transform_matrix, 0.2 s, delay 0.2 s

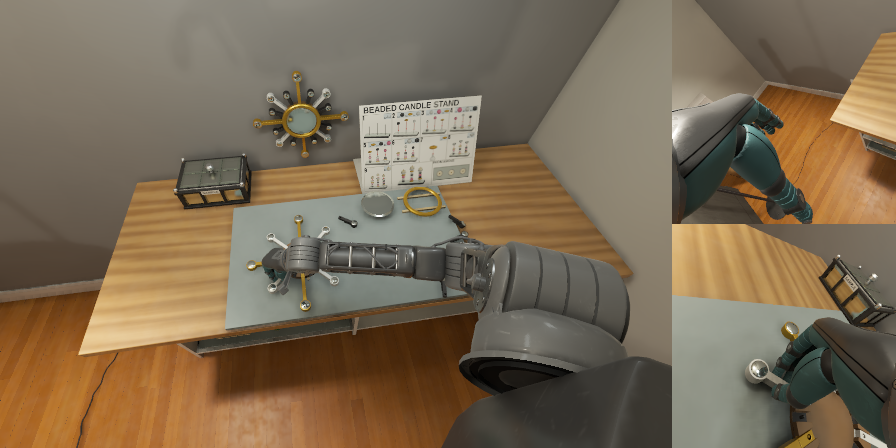R 478 -355 36, -3 4 -100, 97 -23 -3, 6, tips 15 35 124, 24 56 125, 6 56 125, -10 43 56. L 548 119 442, 0 0 -100, -100 0 0, 96, tips 15 12 123, 21 -106 124, 4 -106 125, -13 -107 122. Base. Head -68 54. Camera 187 -68 815, 22 -55 -81, -93 -38 0
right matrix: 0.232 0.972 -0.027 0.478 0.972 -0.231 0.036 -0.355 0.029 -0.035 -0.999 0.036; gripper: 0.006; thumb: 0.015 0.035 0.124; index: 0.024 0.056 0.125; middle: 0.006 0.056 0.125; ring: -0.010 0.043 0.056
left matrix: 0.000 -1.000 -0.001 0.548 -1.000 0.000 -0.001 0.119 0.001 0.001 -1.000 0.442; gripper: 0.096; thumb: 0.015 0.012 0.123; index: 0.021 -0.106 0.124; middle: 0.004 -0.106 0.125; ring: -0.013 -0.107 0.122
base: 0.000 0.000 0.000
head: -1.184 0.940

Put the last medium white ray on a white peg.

right matrix: 0.231 0.973 0.020 0.478 0.973 -0.231 -0.011 -0.353 -0.006 0.022 -1.000 0.031; gripper: 0.011; thumb: 0.015 0.032 0.124; index: 0.024 0.060 0.126; middle: 0.007 0.060 0.126; ring: -0.010 0.042 0.057
left matrix: 0.000 -1.000 0.000 0.548 -1.000 0.000 0.000 0.119 0.000 0.000 -1.000 0.442
